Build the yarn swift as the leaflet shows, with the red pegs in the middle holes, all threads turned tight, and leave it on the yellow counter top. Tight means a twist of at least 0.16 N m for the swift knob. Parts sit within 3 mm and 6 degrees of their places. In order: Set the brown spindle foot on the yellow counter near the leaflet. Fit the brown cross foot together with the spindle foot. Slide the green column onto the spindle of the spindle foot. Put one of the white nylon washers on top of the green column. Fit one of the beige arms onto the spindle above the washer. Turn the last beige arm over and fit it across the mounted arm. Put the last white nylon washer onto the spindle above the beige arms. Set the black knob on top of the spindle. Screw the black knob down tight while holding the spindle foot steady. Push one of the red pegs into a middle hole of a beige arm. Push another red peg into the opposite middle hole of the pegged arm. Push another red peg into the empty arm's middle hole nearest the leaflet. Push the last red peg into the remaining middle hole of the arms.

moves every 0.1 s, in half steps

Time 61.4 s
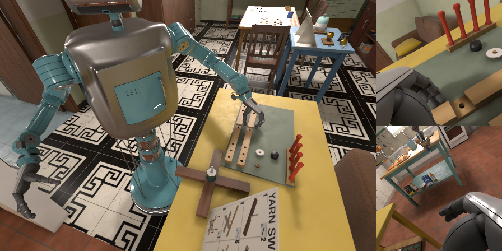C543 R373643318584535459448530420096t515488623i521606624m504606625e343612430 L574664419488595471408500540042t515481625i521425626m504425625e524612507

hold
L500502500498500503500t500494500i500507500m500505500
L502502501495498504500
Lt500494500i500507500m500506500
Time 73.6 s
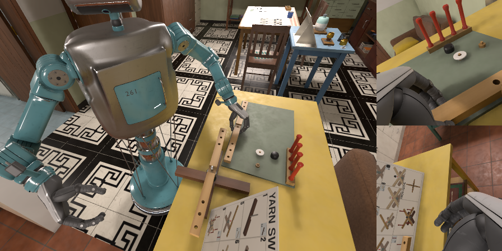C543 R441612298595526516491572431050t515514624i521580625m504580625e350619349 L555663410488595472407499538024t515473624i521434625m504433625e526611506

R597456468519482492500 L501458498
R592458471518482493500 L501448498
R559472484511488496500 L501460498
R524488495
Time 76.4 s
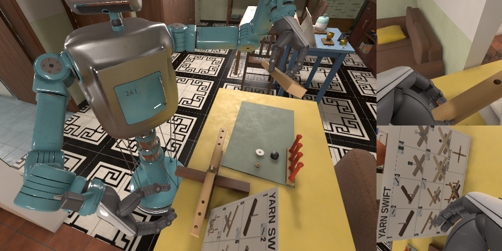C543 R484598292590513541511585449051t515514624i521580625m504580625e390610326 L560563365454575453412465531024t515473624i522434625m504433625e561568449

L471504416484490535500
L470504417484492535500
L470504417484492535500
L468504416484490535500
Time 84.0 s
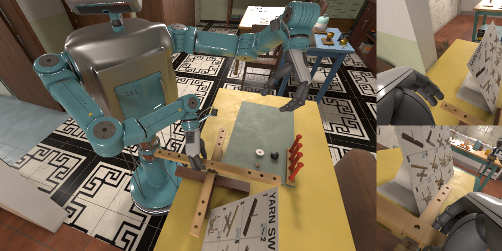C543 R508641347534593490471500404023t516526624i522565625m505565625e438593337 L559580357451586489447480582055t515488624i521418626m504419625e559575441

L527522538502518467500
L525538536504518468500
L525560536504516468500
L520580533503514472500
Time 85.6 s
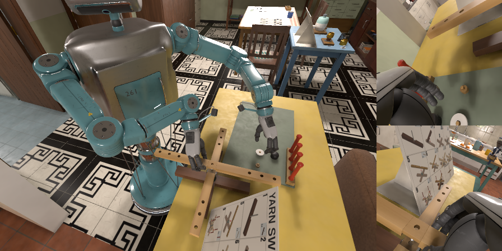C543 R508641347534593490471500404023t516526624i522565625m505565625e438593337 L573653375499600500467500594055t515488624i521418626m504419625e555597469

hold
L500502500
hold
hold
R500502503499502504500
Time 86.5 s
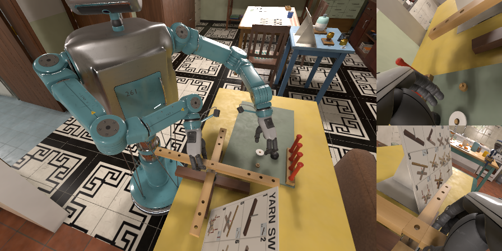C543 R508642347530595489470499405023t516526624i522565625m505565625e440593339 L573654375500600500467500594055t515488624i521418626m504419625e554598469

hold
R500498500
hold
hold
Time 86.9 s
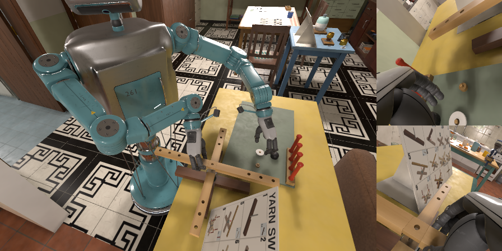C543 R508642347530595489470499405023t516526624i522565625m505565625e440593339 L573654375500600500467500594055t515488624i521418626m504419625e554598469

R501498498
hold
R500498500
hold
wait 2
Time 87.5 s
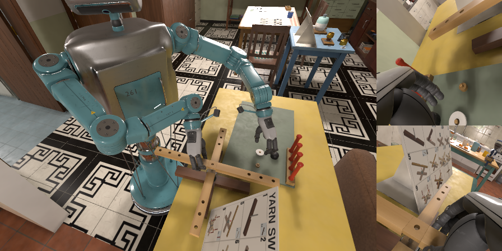C543 R508642347530595489470499405023t516526624i522565625m505565625e440593339 L573654375500600500467500594055t515488624i521418626m504419625e554598469

R500502500
R500506500
R500508500498500499500
R500510500
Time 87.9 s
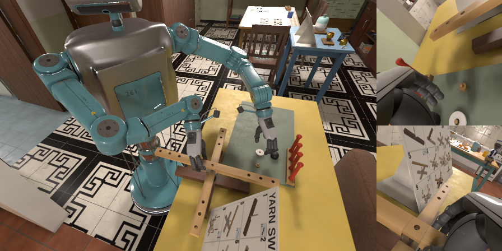C543 R508643347530595489470498405023t516526624i522565625m505565625e440594339 L573654375500600500467500594055t515488624i521418626m504419625e554598469

R500512500500500497500
R500510500
R500506500t502529490i498480493m500490497
hold
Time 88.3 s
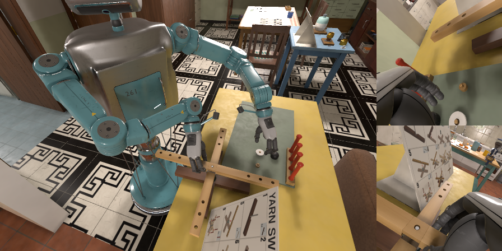C543 R508645347531594489470499405023t516526624i521565625m504565625e440595340 L573654375500600500467500594055t515488624i521418626m504419625e554598469

hold
hold
R499496502497498500500
R499496502497496500500
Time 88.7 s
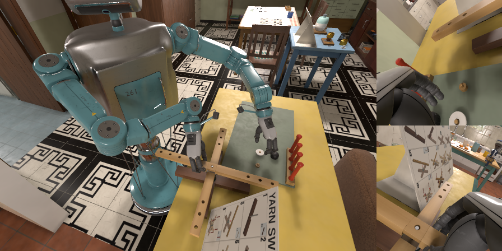C543 R508645347531594488470497404023t516526624i520565625m504565625e440595340 L573654375500600500467500594055t515488624i521418626m504419625e554598469

hold
R500500500
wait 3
R500500500498498499500
R500502500
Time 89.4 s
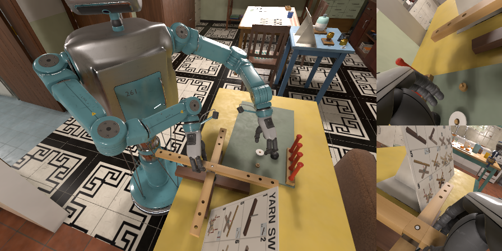C543 R508645347531594488472497404023t516526624i520565625m504565625e439595339 L573654375500600500467500594055t515488624i521418626m504419625e554598469

R500504500500498500500
R500506500
R500510500
R500510500
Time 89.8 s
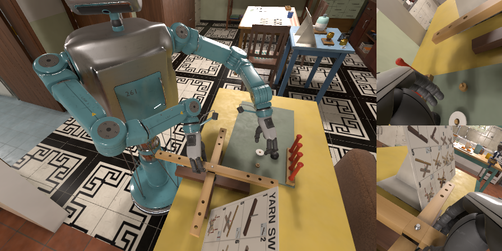C543 R508646347531594488473497404023t516526624i520565625m504565625e439595340 L573654375500600500467500594055t515488624i521418626m504419625e554598469

R502506501
hold
R500500500
hold
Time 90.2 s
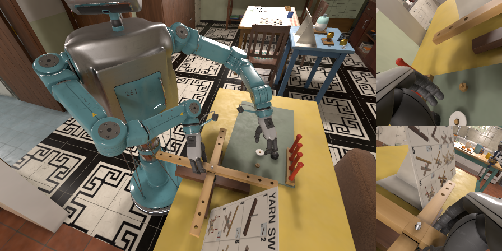C543 R508647347531594488473497404023t516526624i520565626m504565625e439596340 L573654375500600500467500594055t515488624i521418626m504419625e554598469

Rt501529489i500480492
hold
R501498498498500499500
R501500498
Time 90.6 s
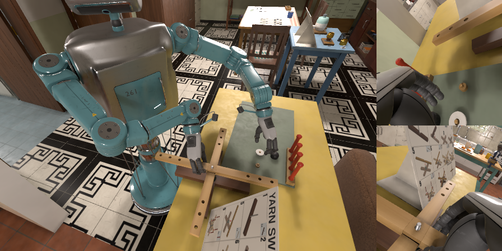C543 R508647347532594488473497404023t515526624i520565625m504565625e439596340 L573654375500600500467500594055t515488624i521418626m504419625e554598469

R500504500
R499508502
R500510500
R500508500
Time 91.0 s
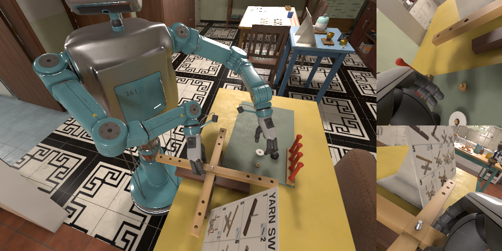C543 R508649347532594488473497404023t515526624i520565625m504565625e439597340 L573654375500600500467500594055t515488624i521418626m504419625e554598469

R500506500e493514502
R499504502e493516502
hold
R500500500
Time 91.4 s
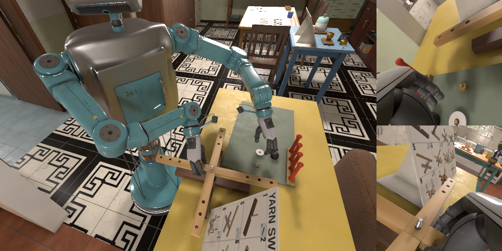C543 R508650347532594488473497404023t515526624i520565625m504565626e438599341 L573654375500600500467500594055t515488624i521418626m504419625e554598469

hold
hold
hold
hold
Rt501515496i501490497m500495498 L500512500t500492500i500506500m500505501
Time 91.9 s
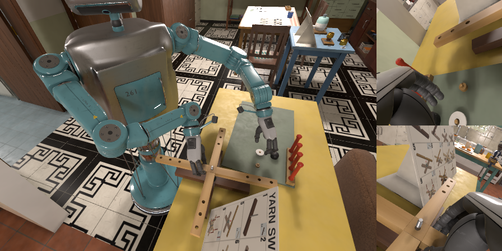C543 R508650347532594488473497404023t515526624i520565625m504565626e438599341 L573654375500600500467500594055t515488624i521418626m504419625e554598469

R500500500500498497500t499500500i500499500m500499500 L499526502500502500500t500487500i500511500m500511501
R499498502t500499500i500501500m500501500 L499536502t500492500i500508500m500508500e498506496
R496494502t500499500i499501500m500502500 L499538502t500495499i500502499m500501499
R490480503t500499500i499502500m500502500 L500532500499500504500t500499500i500503500m500503500
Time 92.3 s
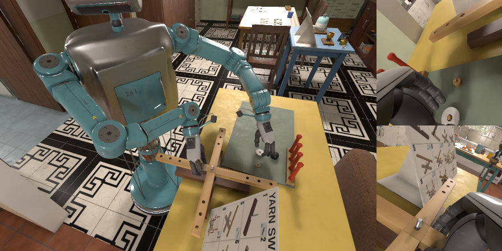C543 R508649347533594488473497404028t515523624i520567626m504566626e438599340 L573661375500600500467500595036t516478624i521427625m504427625e554600469

R480468503t500498500i500502500m500503500 L500526500i500502500m500501500
R455460496504494498500t500493500i500509500m500508500 L500514500t500496499i500505499m500504499
R430458487509488492500t500490500i501511500m500512500 Lt500499500i500502500m500502500
R411464478511484486500t500492500e401490426 Lt500497500i500502500m500501500
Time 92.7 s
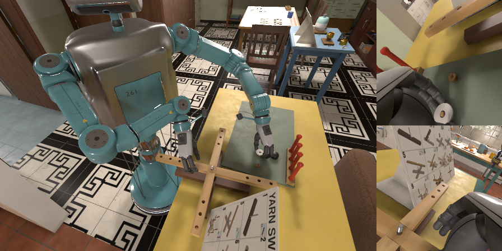C543 R499641347536593492478500403041t515518624i520575626m504574626e430597332 L573664375498600499468500595031t515476624i521430625m504430625e553601468

R402472474512480484500t500496500e381486426 L498498499501500498500t500494499i500504500m500502500
R400476470514480485500i501502500e366484435 L500500500t500495499i500503499m500501499
R404480465511482488500e358482449 L500500500500500497500i500503499m500502499
R412488454508492493500e371478465 L500492500m500502500
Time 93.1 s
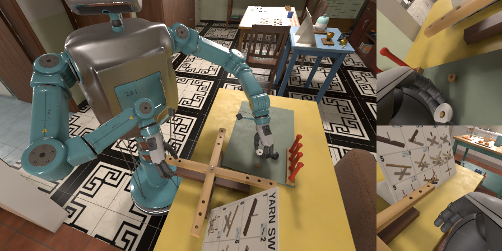C543 R479636341547588505492510401050t515514624i521579626m504580626e402594319 L573664375499600500468500595029t515475624i521431625m504430625e553601468

R424500441503502502500e393478480 L500486500t500495499
R446514429497512510500e434484491 L502478501i500503500
R465522424490520517500e475490496 L498468499
R465526426486522519500e488496499 L490456493
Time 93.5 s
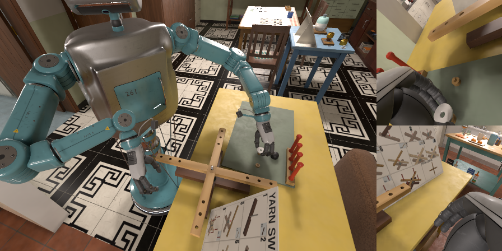C543 R466638327542591501485508402051t515514624i521579626m504580626e387591316 L573660375500600500467500595029t515475624i521431625m504430625e554599469

R459524432485520516500e483496500 L480442487t501497499
R462520447489514512500 L463430480t501497500
R474512465491508508500 L449422472i500502500
R485506484 L436430465
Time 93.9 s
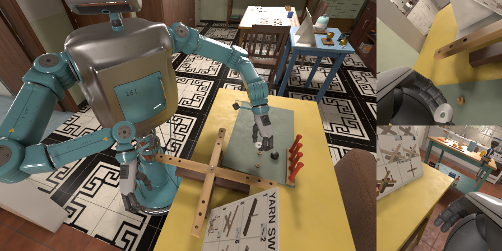C543 R458642315533594489474498403051t515514624i521579626m504580626e383590316 L566646371500600499467500595029t515476624i521431625m504431625e555596467

R495502496499502502500 L426444459t500497500m500501500
R500500500 L415464454t500498500
L410480450t500499500i499501500m500500499
L407492450
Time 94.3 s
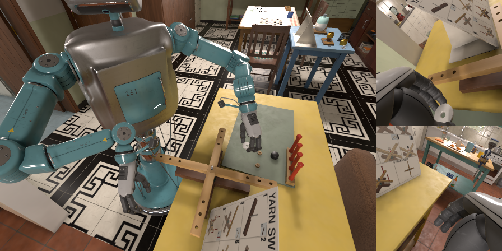C543 R458642314532594488473497404051t515514624i521579626m504580626e383590316 L548637362500600500467500595030t515476625i521431626m504431625e554599456

L407498450
L407500450t500499499i500500499m500500501
L410500450e473518422
L412502451e470514423
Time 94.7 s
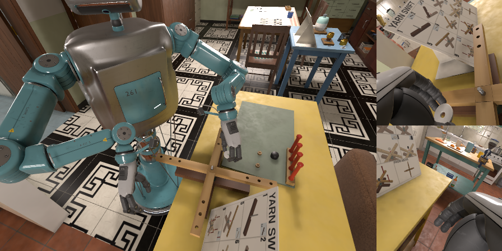C543 R458642314532594488473497404051t515514624i521579626m504580626e383590316 L529637352500600500467500595031t515476624i521431625m504430626e549604441

L418504456t500498500i500502500
L443514470500500500500t501494500i500504500m500502499
L470522483t501493499i500505499m500503499
L489518494
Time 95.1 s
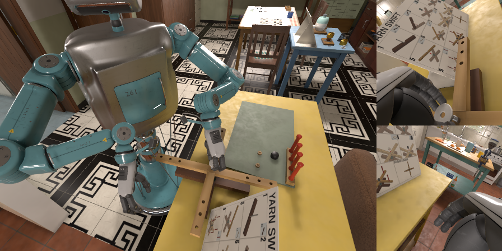C543 R458642314532594488473497404051t515514624i521579626m504580626e383590316 L516639345500600500467500594029t516475624i521431625m504430625e543608430

Lt500496499
Lt500497500i500502500
Lt500498500m500501500
Li500501500
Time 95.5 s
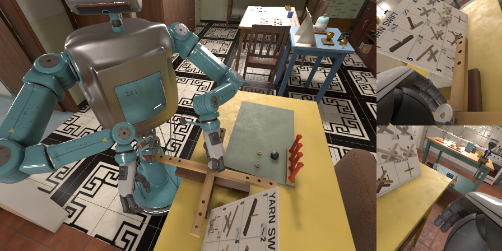C543 R458642314532594488473497404051t515514624i521579626m504580626e383590316 L516640345500600500467500595029t516476625i521432625m504431625e543608430

Lt500498500
hold
R500502500 Li500501500
hold
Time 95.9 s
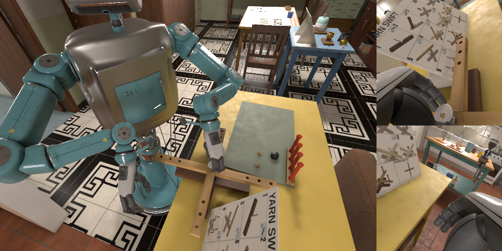C543 R458642314532594488473497404051t515514624i521579626m504580626e383590316 L516640345500600500467500595030t515476625i521432625m504431626e543608430

Lt500499499
hold
hold
hold
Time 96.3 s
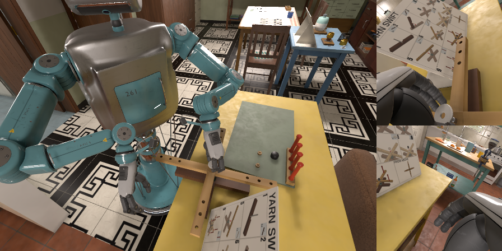C543 R458642314532594488473497404051t515514624i521579626m504580626e383591316 L516640345500600500467500595030t515476624i521432625m504431626e543608430

L499506502
L497512500
L497512500
L497510500
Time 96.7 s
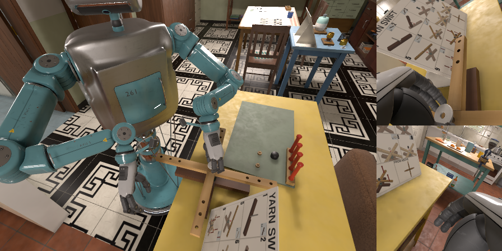C543 R458642314532594488473497404051t515514624i521579626m504580626e383591316 L515642345500600500467500595030t515476624i521432625m504431626e543609431

L499510502
L500514500
L501516498
L500516500
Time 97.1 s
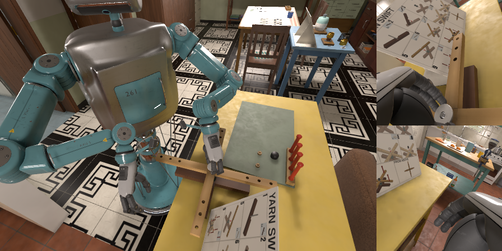C543 R458642314532594488473497404051t515514624i521579626m504580626e383591316 L515645345500600500467500595030t515476624i521432625m504431626e542610431

L500512500
hold
hold
hold
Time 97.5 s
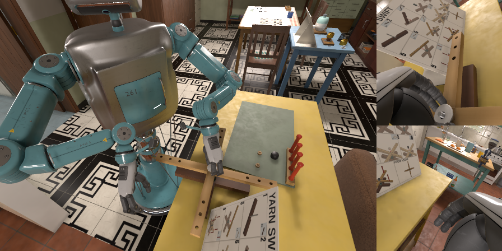C543 R458642314532594488473497404051t515514624i521579626m504580626e383591316 L515646345500600499467500595030t515477624i521432625m504431625e542610432

L500502500500498500500t500499500
hold
L500500500t500501500i500499500m500499500
L502494501t500502500i500498500m500498500
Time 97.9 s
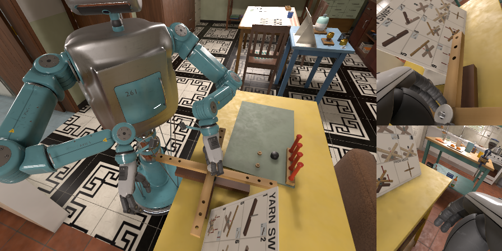C543 R458642314532594488473497404051t515514624i521579626m504580626e383591316 L515646345500600499467500594031t515477624i521432625m504431625e542611432

L500476503t500502500i500497500m500497500
L504456508t500503500i500496500m500496500
L520446533t500508500i500491500m500491500
L544444558i500491500m500492500
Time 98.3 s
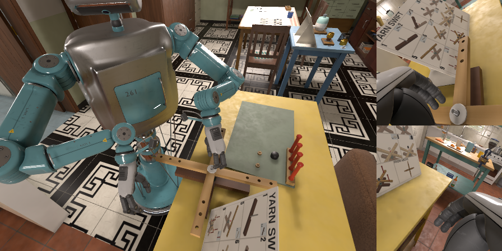C543 R458643314532594488473497404051t515514624i521579626m504580626e383591316 L518637349500600499467501594043t515483624i521425625m504424625e545608433

L572460564e546464572
L591480556e542462581
L602492547
L606498542
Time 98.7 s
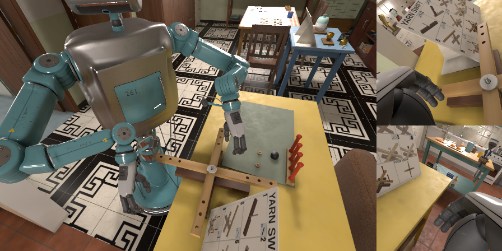C543 R458642314532594488473497404051t515514624i521579626m504580626e383590316 L538632361500600499467501594051t515486624i521420625m504420625e553601450

L608500539
L610504537
L608514533
L606526529
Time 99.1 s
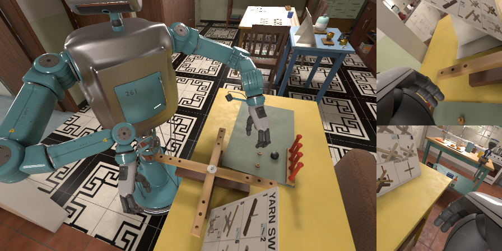C543 R458642314532594488473497404051t515514624i521579626m504580626e383590316 L561634368500600500467500594051t515486624i521420625m504420625e556595463

L602544521
L598558513501500498500
L588570506
L577572500
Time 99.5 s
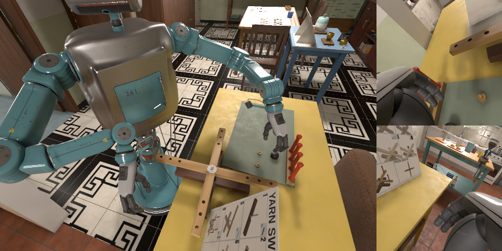C543 R458642314532594488473497404051t515514624i521579626m504580626e383590316 L581647370500600500467500594051t515486624i521420625m504420625e556596464

L558560499
L540542500
L520522500
hold
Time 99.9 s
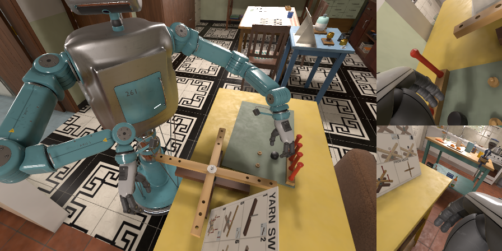C543 R458642314532594488473497404051t515514624i521579626m504580626e383590316 L588654370500600500467500594051t515486624i521420625m504420625e554599460

hold
hold
hold
R509500504499492494500t500503500i500497500m500496500 L500512500t500496500i500503500m500503500
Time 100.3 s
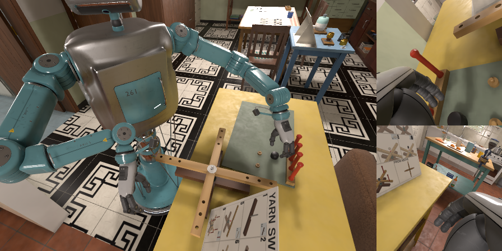C543 R458642314532594488474497404050t515514624i521579626m504580626e383590316 L588655370500600500467500594051t515486624i521420625m504420625e554599460

R520498507501482488500t500506500i500495500m500494500 L500524500499502502500t500491500i500508500m500509500
R526498509504474485500i500495500 L499534502t500488500i500512500m500512500
R530498510503470482500t501505499i500497499m500498499 L499536502t500499500i500501500m500501500
R532498511503470482500t500501500i500498500m500499500 L500534500499500502500t500493499i500504499m500502499
